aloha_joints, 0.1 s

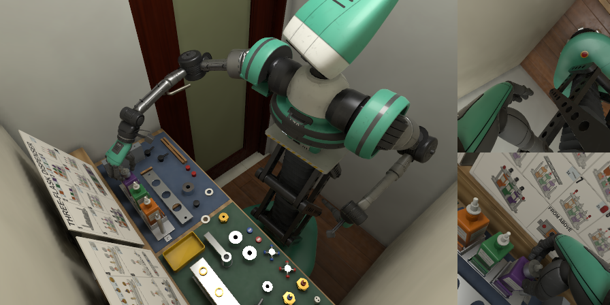R joints 53 68 -56 89 69 -51 11, 549 -390 1002, -1 -1 -100, 99 14 -1, 35, tips 15 22 124, 23 72 125, 7 72 126, -10 40 64, -22 39 58. L joints -57 16 9 135 -149 103 -89, 26 209 834, -37 -74 -56, 25 -66 71, 96, tips 15 12 123, 21 -106 124, 4 -106 125, -13 -107 122, -28 -104 102. Torso joints 369. Base. Camera 716 331 1846, -45 -47 -76, -72 70 0
[-0.990, 0.287, 0.160, 2.361, -2.600, 1.798, -1.549, 1.00, 0.015, 0.012, 0.123, 0.021, -0.106, 0.124, 0.004, -0.106, 0.125, -0.013, -0.107, 0.122, -0.028, -0.104, 0.102, 0.917, 1.193, -0.983, 1.552, 1.209, -0.893, 0.198, 0.37, 0.015, 0.022, 0.124, 0.023, 0.072, 0.125, 0.007, 0.072, 0.126, -0.010, 0.040, 0.064, -0.022, 0.039, 0.058, 0.369, 0.000, 0.000, 0.000]

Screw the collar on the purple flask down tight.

[-0.990, 0.287, 0.160, 2.361, -2.600, 1.798, -1.549, 1.00, 0.015, 0.012, 0.123, 0.021, -0.106, 0.124, 0.004, -0.106, 0.125, -0.013, -0.107, 0.122, -0.028, -0.104, 0.102, 0.925, 1.142, -0.934, 1.381, 1.572, -0.944, -0.457, 0.29, 0.015, 0.027, 0.124, 0.023, 0.067, 0.125, 0.007, 0.066, 0.126, -0.010, 0.040, 0.066, -0.021, 0.039, 0.059, 0.369, 0.000, 0.000, 0.000]
